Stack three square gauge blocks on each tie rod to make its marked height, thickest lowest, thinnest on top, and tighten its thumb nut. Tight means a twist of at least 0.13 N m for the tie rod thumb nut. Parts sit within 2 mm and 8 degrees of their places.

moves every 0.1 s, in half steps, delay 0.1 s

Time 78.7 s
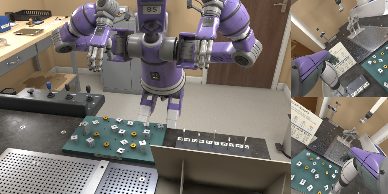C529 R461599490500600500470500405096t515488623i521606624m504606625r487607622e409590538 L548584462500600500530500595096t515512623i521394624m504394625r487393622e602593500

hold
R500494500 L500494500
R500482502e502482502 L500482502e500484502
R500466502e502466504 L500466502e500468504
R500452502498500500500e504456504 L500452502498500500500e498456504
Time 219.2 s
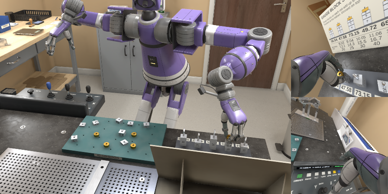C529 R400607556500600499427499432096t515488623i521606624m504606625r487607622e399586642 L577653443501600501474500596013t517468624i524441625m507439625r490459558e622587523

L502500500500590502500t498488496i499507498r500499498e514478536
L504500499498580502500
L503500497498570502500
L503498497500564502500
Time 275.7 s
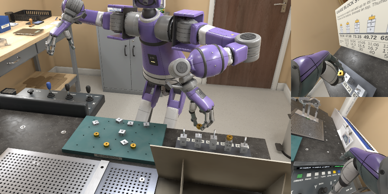C529 R400607556500600500427500432096t515488623i521606624m504606625r487607622e399584643 L550645450499600500418499557014t515467624i524437625m506439625r490457556e598586493

hold
hold
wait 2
L498502500
L498506500
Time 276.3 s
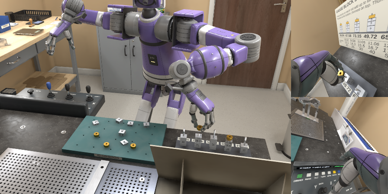C529 R400607556500600500427500432096t515488623i521606624m504606625r487607622e399584643 L550646450499600500418499557014t515467624i524437625m506439625r490457556e598586493

L500510500
L500512500
L500512500
L498510500
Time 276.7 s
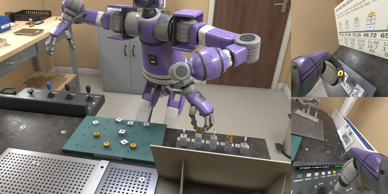C529 R400607556500600500427500432096t515488623i521606624m504606625r487607622e399584643 L550649450499600500418499557014t515467624i524437625m506439625r490457556e598587492

L498510500
L500512500
L502512500
L500510500
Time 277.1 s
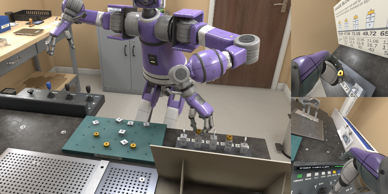C529 R400607556500600500427500432096t515488623i521606624m504606625r487607622e399584643 L550651450499600500418500557014t515467624i524437625m506439625r490457556e598588492

L500512500
L500510500
L500500500
hold
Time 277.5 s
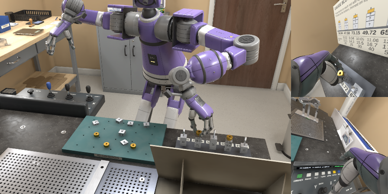C529 R400607556500600500427500432096t515488623i521606624m504606625r487607622e399584643 L550652450499600500418500557013t515467624i524438625m506439625r490457556e598588492

hold
hold
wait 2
L500500500500512500500
L500498500500530500500
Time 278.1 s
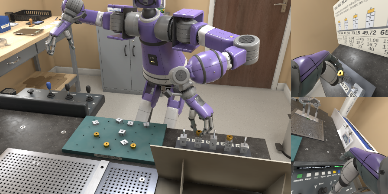C529 R400607556500600500427500432096t515488623i521606624m504606625r487607622e399584643 L550652450499600500418500558013t515467624i524438625m506439625r490457556e598588493

L502498500500560500500
L502500500500588500500t499487496i498508498
L502500500498600500500
L502500500498600502500
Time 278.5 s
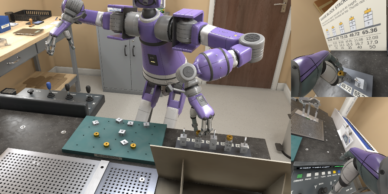C529 R400607556500600500427500432096t515488623i521606624m504606625r487607622e399584643 L550652450500600500459500591013t515467624i524438625m506439625r490457556e610588504

L504500499500600502500
L504500499500600502500
L502500500500590502500
L502500500500582502500e513500524
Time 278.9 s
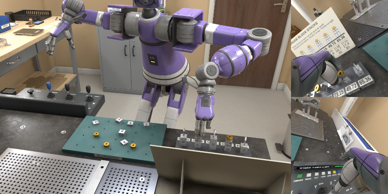C529 R400607556500600500427500432096t515488623i521606624m504606625r487607622e399584643 L551652450500600501531499595013t515466624i524437626m506439625r490457556e619587517

L502500498500574502500
L502500498500572502500
L502500498500572500500
L502500498500576500500
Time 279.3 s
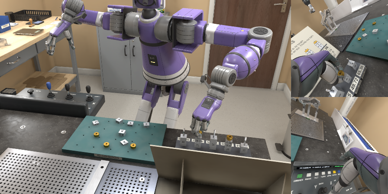C529 R400607556500600500427500432096t515488623i521606624m504606625r487607622e399584643 L551652449500600501578499563013t515466624i524437626m506439625r490457556e618587516

L501500496500582502500
L499500496500588502500
L499500496502594502500e455500434
L499500496502600500500
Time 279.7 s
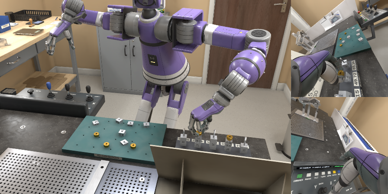C529 R400607556500600500427500432096t515488623i521606624m504606625r487607622e399584643 L551652449500600500600500505013t515466624i524437626m506439625r490457556e611588506

L497500497500602500500
L497500497502600500500e426500430
L498500498502602498500
L496500499500602498500
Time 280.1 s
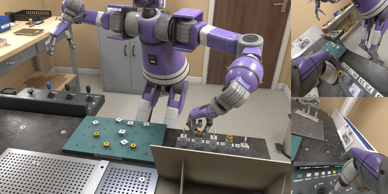C529 R400607556500600500427500432096t515488623i521606624m504606625r487607622e399584643 L551652448500600500575500434013t515466624i524437626m506439625r490457556e596588491

L496500499502602498500e427500454
L496500499502602498500
L496500501502602498500e445492471
L496500501500588498500t498489496
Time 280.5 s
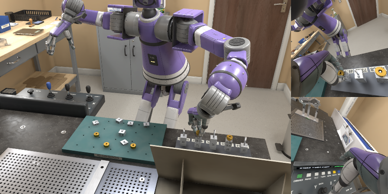C529 R400607556500600500427500432096t515488623i521606624m504606625r487607622e399584643 L550652448500600500508500400013t515466624i524437626m506439625r490457556e583587483

L498498500500552498500
hold
hold
hold
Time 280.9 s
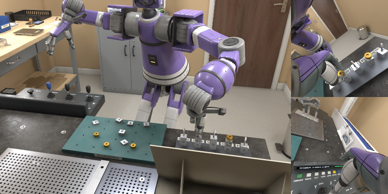C529 R400607556500600500427500432096t515488623i521606624m504606625r487607622e399584643 L550652449500600499476499403013t514466624i524437626m506439625r490457556e581587482

Lt500492498i499506498m500504498
L498500498500498500500t500498500i500501500m500501500
L498500498500496500500t500501500i500499500m500499500
L498500500500486500500t500501500i500499500m500499500
L500500500500452500500t500502500i500498500m500498500
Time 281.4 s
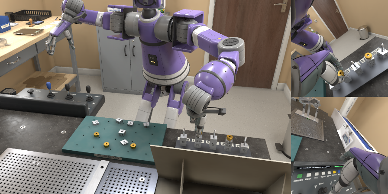C529 R400607556500600500427500432096t515488623i521606624m504606625r487607622e399584643 L550652449501600500479500402016t515468624i524436626m506437625r490457556e581587482

L500500500500416500500t500503500i499498500m500497500
L502500500500400500500t500505500i499496500m500495500r500501502e549500526
L502500500500394502500t500505500i500497500r500501505
L500500500500396502500i500499500r500501506
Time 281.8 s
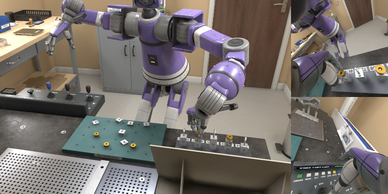C529 R400607556500600500427500432096t515488623i521606624m504606625r487607622e399584643 L550652448501600500540499408024t515472624i523432626m506434625r490458557e591588487

L502500502500394500500m501499500r500501505
L502498502498396502500r500501505
L502500502498396502500r500501504
L500500502500396502500r500501503
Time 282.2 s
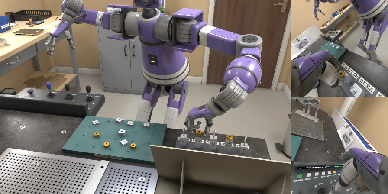C529 R400607556500600500427500432096t515488623i521606624m504606625r487607622e399584643 L550652448501600500594499465027t514474624i524432626m506432625r490459564e607588501

L500500502500398502500
L500500502498408500500r500500501
L500500502498414500500
L500500502498420500500e521500540
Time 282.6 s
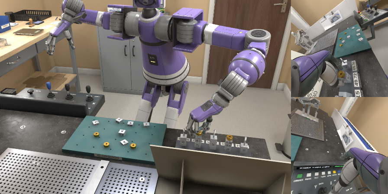C529 R400607556500600500427500432096t515488623i521606624m504606625r487607622e399584643 L550652449501600501593499537027t514474624i524432626m507432625r490460566e617587513

L498498500498424500500
L498498500500426502500
L498498500500424502500
L500500500500422500500
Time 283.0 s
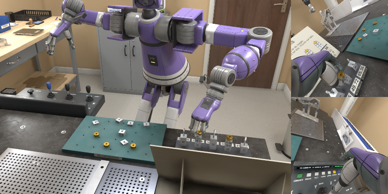C529 R400607556500600500427500432096t515488623i521606624m504606625r487607622e399584642 L550652449500600501557499582027t514474624i524432626m507432625r490460566e619587517

L500500498498418498500
L500500498498408498500
L500500498500400500500e460506437
L500500500500396500500e445502424
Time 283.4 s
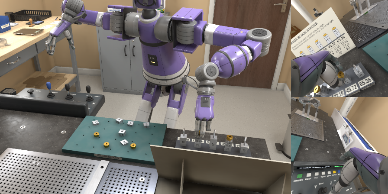C529 R400607556500600500427500432096t515488623i521606624m504606625r487607622e399584643 L550652449499600500495500600027t514474624i524432626m507432625r490460566e613588508

L500500500500396498500
L502500500502396498500e422500423
L500502502502402498500
L500500500501440496500
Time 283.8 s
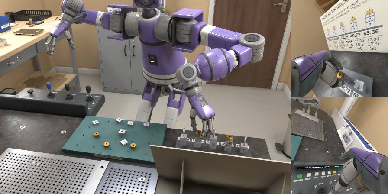C529 R400607556500600500427499432096t515488623i521606624m504606625r487607622e399583643 L550652449498600499426499567027t514474624i524432626m507432625r490460566e599588493

L498502502503478497500
L500500502
hold
Lt501497500i500505499m500503500
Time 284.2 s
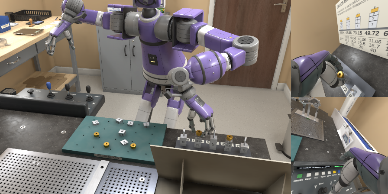C529 R400607556500600500427500432096t515488623i521606624m504606625r487607622e400584643 L550652449499600500415500552027t514474624i524432626m507432625r490460566e596588491

L500502500500502500500t501495500i500507499m500505500
hold
L502500502500504500500t500495500i500505500m500505500
L502500502500506500500t500501500i500504500m500505500
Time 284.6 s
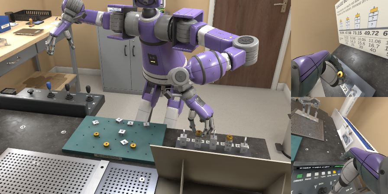C529 R400607556500600500427500432096t515488623i521606624m504606625r487607622e400584643 L550652449499600500415500553018t515470625i524439625m507436625r490460566e597588492

L502500500500506500500i500504500m500505500
L502502500500514500500t500496499i500501500m500501499
L500502502500548500500t500489497i499502499m499502498r500500499
L500500502500584500500t501483496i499504499m499504498r500500497
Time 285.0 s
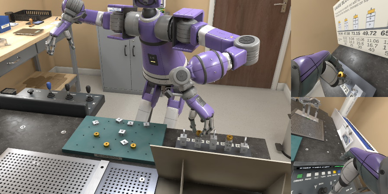C529 R400607556500600500427500432096t515488623i521606624m504606625r487607622e400584643 L551652449499600500422500563016t516471625i524441626m507439625r490460566e601588495

L500500500500600500500i499505498
L502500500500606500500t500485496i499507498m500506498r500500497
L502500500500604502500i499507497r500500497
L502500500500602502500
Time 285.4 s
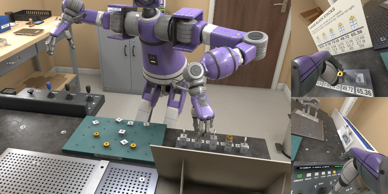C529 R400607556500600500427500432096t515488623i521606624m504606625r487607622e400584643 L550652449500600501486499599013t516468624i524440625m506439625r490460563e614587510

L502500500498594502500t499486496r500500497e530500553
L502500500498582502500
L502500498500576502500r500499497
L502500498500576502500
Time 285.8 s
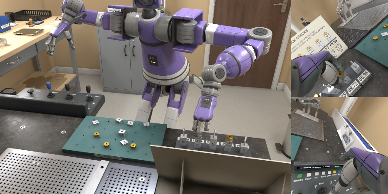C529 R400607556500600500427500432096t515488623i521606624m504606625r487607622e399584643 L550652449500600501552499585013t516468624i524440625m506439625r490460559e619587517

L502500498500574502500
L502500498500576502500r500499498
L502500498500580502500
L499500496498586502500
